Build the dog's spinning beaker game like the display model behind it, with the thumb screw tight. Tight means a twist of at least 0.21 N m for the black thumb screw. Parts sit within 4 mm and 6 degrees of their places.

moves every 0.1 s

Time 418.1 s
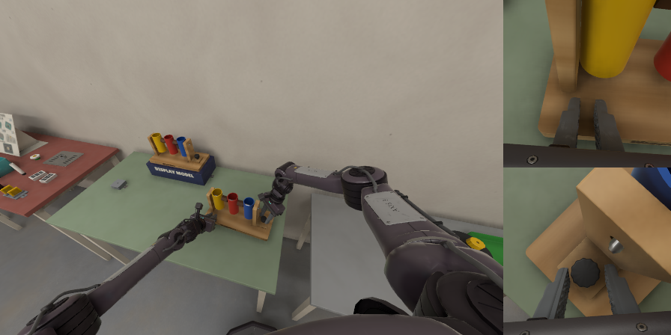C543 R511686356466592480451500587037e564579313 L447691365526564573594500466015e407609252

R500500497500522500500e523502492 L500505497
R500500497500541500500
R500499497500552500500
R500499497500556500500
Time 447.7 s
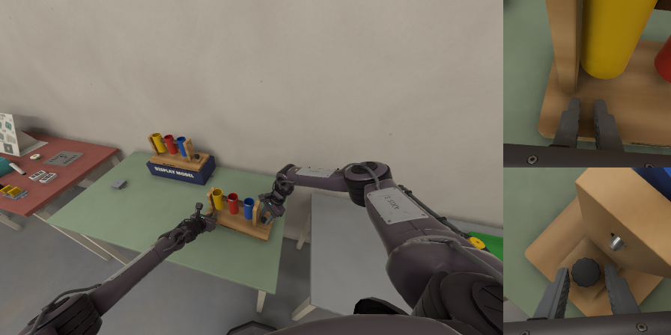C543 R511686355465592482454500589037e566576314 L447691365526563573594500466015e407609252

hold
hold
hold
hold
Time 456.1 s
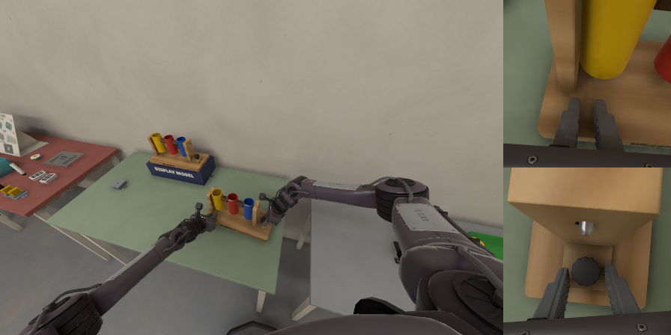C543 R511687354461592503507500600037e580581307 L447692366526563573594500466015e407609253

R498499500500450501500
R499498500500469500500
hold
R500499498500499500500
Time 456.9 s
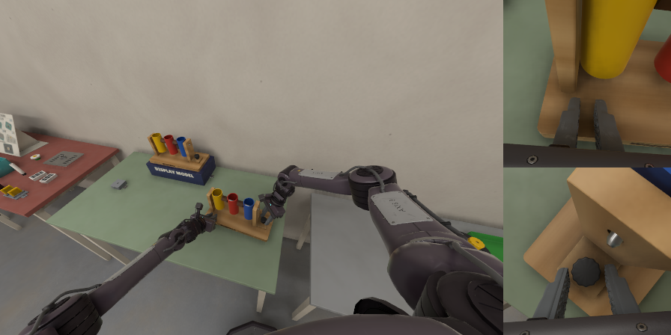C543 R511687355464592484461500592037e568578313 L447691365526563573594500466015e407609252

hold
hold
hold
hold
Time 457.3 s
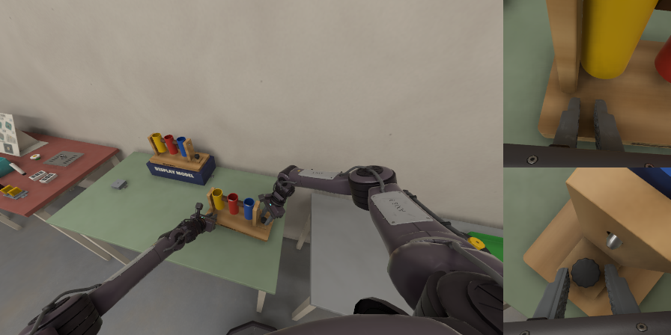C543 R511687355464592484461500592037e568578313 L447691365526563573594500466015e407609252

hold
hold
hold
hold
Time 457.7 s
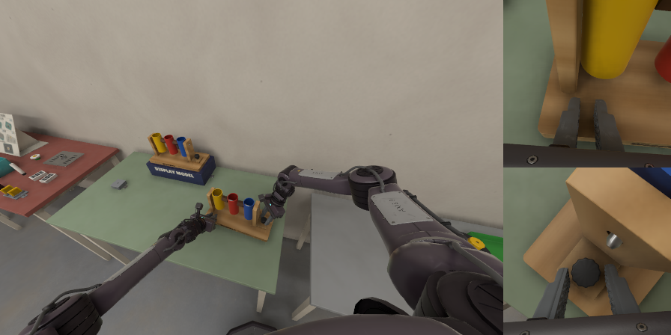C543 R511687355464592484461500592037e568578313 L447691365526563573594500466015e407609252

hold
hold
hold
hold
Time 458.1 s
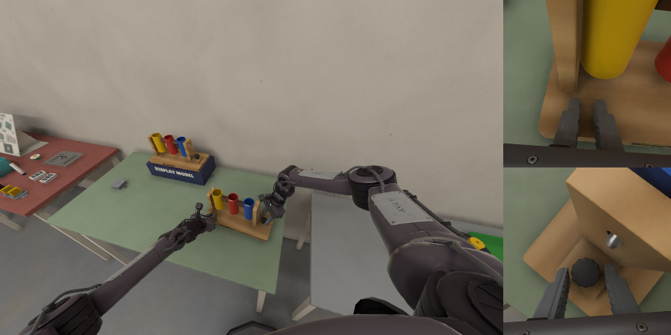C543 R511687355464592484461500592037e568578313 L447691365526563573594500466015e407609252

hold
hold
hold
hold
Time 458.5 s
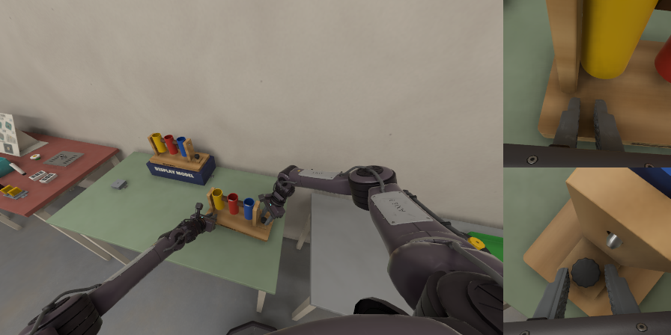C543 R511687355464592484461500592037e568578313 L447691365526563573594500466015e407609252

hold
hold
hold
hold
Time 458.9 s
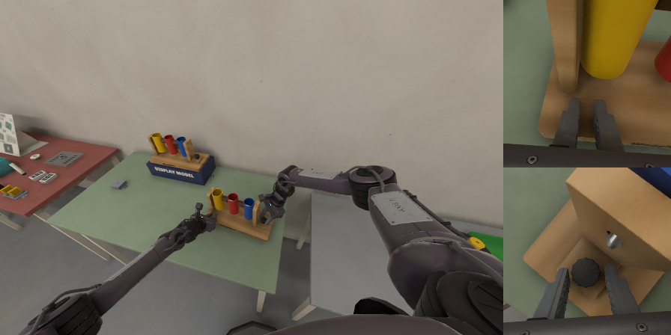C543 R511687355464592484461500592037e568578313 L447691365526563573594500466015e407609252

hold
hold
hold
hold
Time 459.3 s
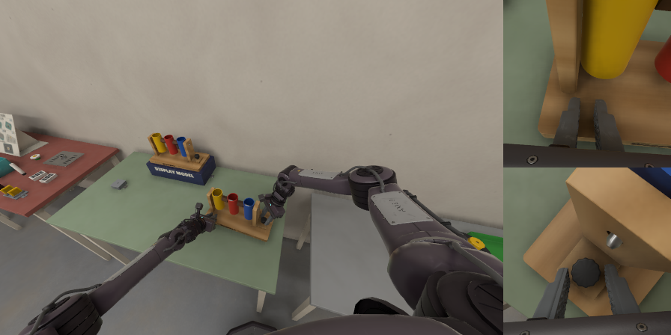C543 R511687355464592484461500592037e568578313 L447691365526563573594500466015e407609252

hold
hold
hold
hold
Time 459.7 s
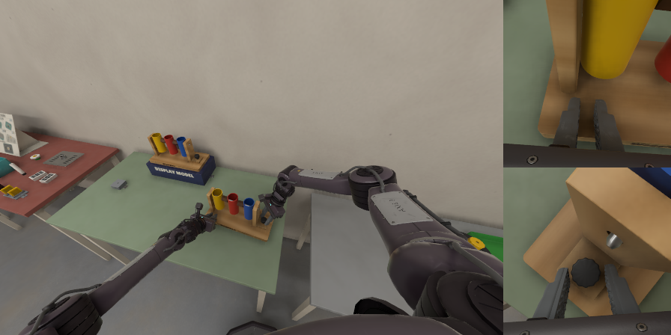C543 R511687355464592484461500592037e568578313 L447691365526563573594500466015e407609252

hold
R500499498500500500488
R500499497500504500500
R499500497500523500500
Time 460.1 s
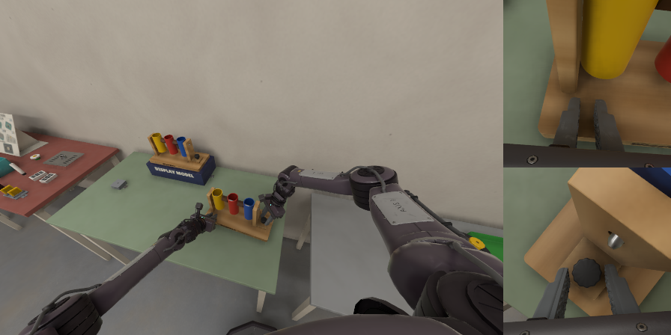C543 R511687354464592485462500592037e570578312 L448691365526563573594500466015e407609252

R499500498500543500500
R501499498500552500500e537510478
R501499497500554500500
R500498497500554500500
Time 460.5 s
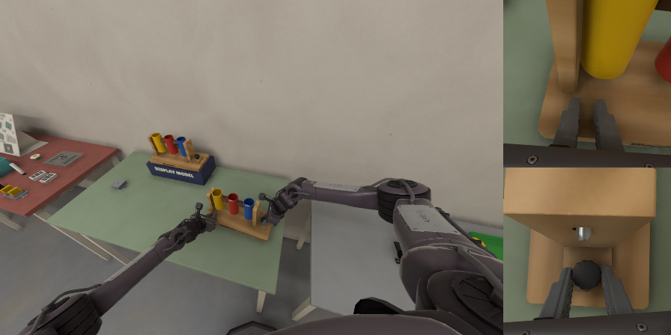C543 R510687354463592513533500594029e584582303 L447691365526563573594500466015e406609252

R500498497500554500494
R499498497500554500500
R499498498500550501510
R499498498500530501508
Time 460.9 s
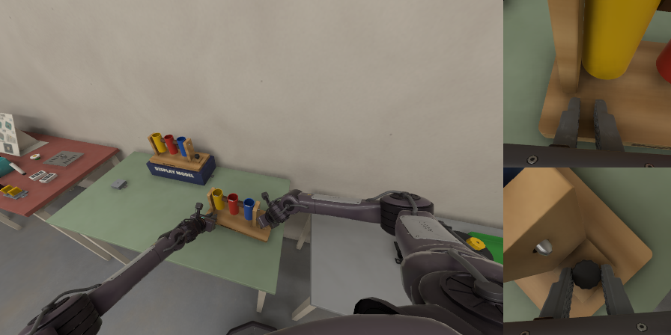C543 R510687353484592536591500542029e585589299 L448691365526563573594500466015e407609252

R500498499500506500500
R500498499500480500500
R501498500500460500500
R501499500500451500500
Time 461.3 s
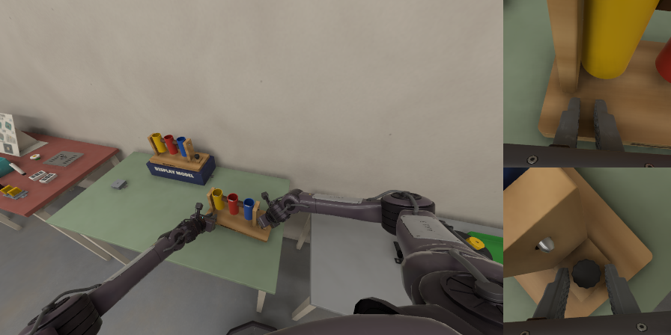C543 R510687354476592531579500561037e586587300 L447691366526563573594500466015e407609253

R500500501500450500500
R499500501500450500500e487487515
R499500500500450500500
R499499500499450500500
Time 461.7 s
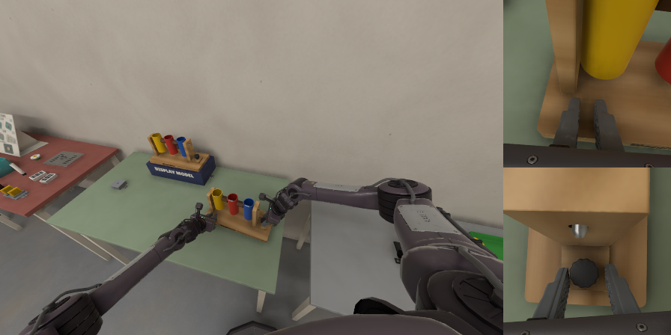C543 R511687354461592506516500599037e582581306 L447692366526563573594500466015e407609252

R499499500499453500487
R499498500500472500500
R500499499500495500500
R500499499501520500500
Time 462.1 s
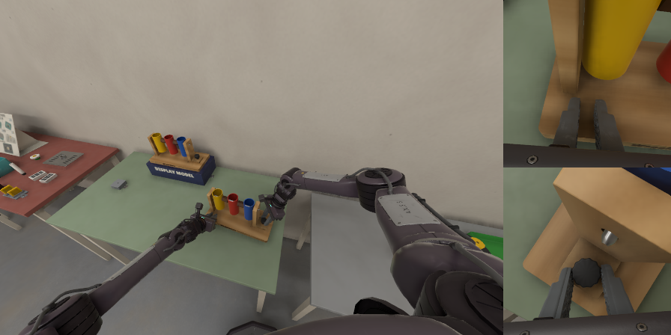C543 R511687354462592489474501596029e573579311 L448692366526563573594500466015e407609252

R500499500501540500500
R499499500501549500500
R499499500500551500494
R499499500500551500500
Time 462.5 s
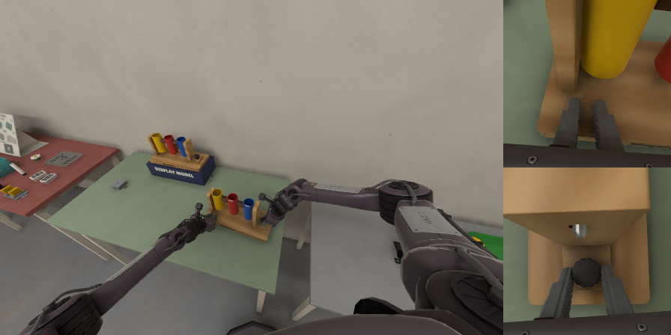C543 R510687354464592515539500592029e585583303 L447692366526563573594500466015e406609253

R499499499500550501500
R498499499500550501500
R498499499500546501510
R498499499500528500508
